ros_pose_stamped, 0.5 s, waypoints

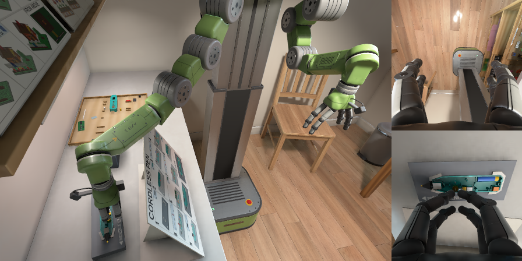R 432 -616 67, 0 0 -100, -99 -13 0, 4, tips 19 -10 146, 18 10 147, -18 10 147, -18 -10 147. L 348 172 253, 0 0 -100, 0 -100 0, 126, tips 18 74 147, 18 -74 147, -18 -74 147, -18 74 147. Base. Camera 862 -476 734, -75 21 -63, 23 97 5
right_pose: {position: {x: 0.4321, y: -0.6157, z: 0.0671}, orientation: {x: -0.752, y: 0.659, z: 0.000, w: 0.002}}
right_gripper: {position: 0.0037}
right_thumb: {thumb_x: 0.0186, thumb_y: -0.0101, thumb_z: 0.1465}
right_index: {index_x: 0.0184, index_y: 0.0096, index_z: 0.1467}
right_middle: {middle_x: -0.0184, middle_y: 0.0100, middle_z: 0.1466}
right_ring: {ring_x: -0.0184, ring_y: -0.0099, ring_z: 0.1467}
left_pose: {position: {x: 0.3476, y: 0.1717, z: 0.2531}, orientation: {x: -1.000, y: 0.000, z: 0.001, w: 0.000}}
left_gripper: {position: 0.1261}
left_thumb: {thumb_x: 0.0184, thumb_y: 0.0740, thumb_z: 0.1466}
left_index: {index_x: 0.0184, index_y: -0.0741, index_z: 0.1465}
left_middle: {middle_x: -0.0184, middle_y: -0.0741, middle_z: 0.1465}
left_ring: {ring_x: -0.0184, ring_y: 0.0741, ring_z: 0.1465}
base: {forward: 0.0000, left: 0.0000, turn_left: 0.000}

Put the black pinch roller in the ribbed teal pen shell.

right_pose: {position: {x: 0.4323, y: -0.6160, z: 0.1395}, orientation: {x: -0.752, y: 0.659, z: 0.001, w: 0.002}}
right_gripper: {position: 0.0056}
right_thumb: {thumb_x: 0.0186, thumb_y: -0.0111, thumb_z: 0.1465}
right_index: {index_x: 0.0184, index_y: 0.0099, index_z: 0.1471}
right_middle: {middle_x: -0.0184, middle_y: 0.0104, middle_z: 0.1467}
right_ring: {ring_x: -0.0184, ring_y: -0.0104, ring_z: 0.1470}
left_pose: {position: {x: 0.3476, y: 0.1716, z: 0.2531}, orientation: {x: -1.000, y: 0.000, z: 0.001, w: 0.000}}
base: {forward: 0.0002, left: 0.0001, turn_left: 0.000}
